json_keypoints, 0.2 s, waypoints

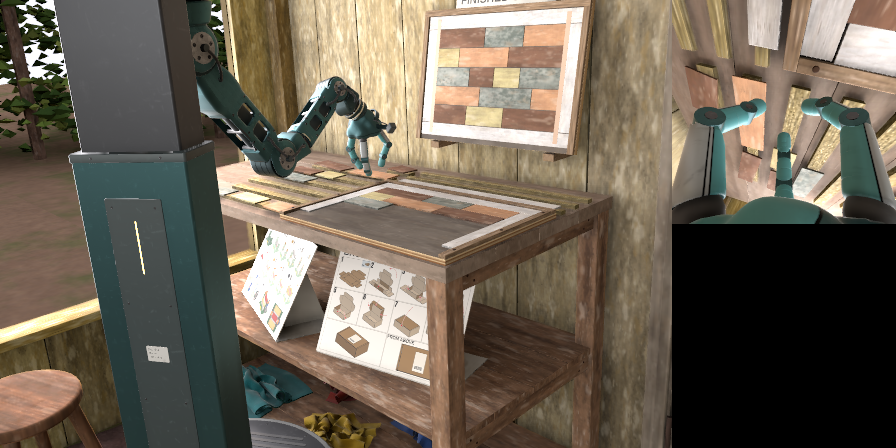R 594 -225 56, 22 -3 -98, -59 79 -15, 49, tips 0 -33 152, 28 16 152, -28 16 152. Base. Camera -1157 -704 452, 91 31 -29, 30 -95 -8
{"arm": {"points": [568.0, -221.1, 173.3, 614.1, -251.9, 61.5, 573.7, -197.5, 50.9], "thumb": [0.0, -32.9, 152.3], "index": [28.1, 16.2, 152.5], "middle": [-28.0, 16.2, 152.3]}, "base": [0.0, 0.0, 0.000]}

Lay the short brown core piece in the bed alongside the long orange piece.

{"arm": {"points": [605.5, -218.3, 169.3, 659.2, -245.3, 59.8, 611.6, -195.9, 46.5], "thumb": [0.0, -33.8, 152.1], "index": [29.0, 16.8, 152.7], "middle": [-28.5, 17.1, 152.5]}, "base": [-0.1, 0.0, 0.000]}
